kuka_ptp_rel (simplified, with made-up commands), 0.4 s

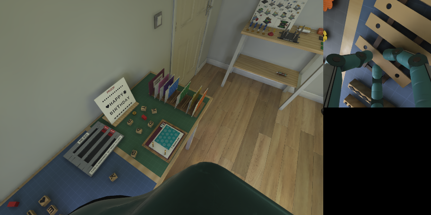R joints -44 15 82 52 -49 123, 376 441 22, 5 46 -89, -9 -88 -46, 22, tips 0 -17 151, 18 10 152, -17 10 152. Torso joints 730. Base. Head -52 52. Camera 77 -59 768, 39 -49 -78, -78 -62 0

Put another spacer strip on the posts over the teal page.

PTP_REL {A1 0.12, A2 -0.36, A3 2.26, A4 -1.17, A5 -1.27, A6 1.83}
GRIP(6.1)
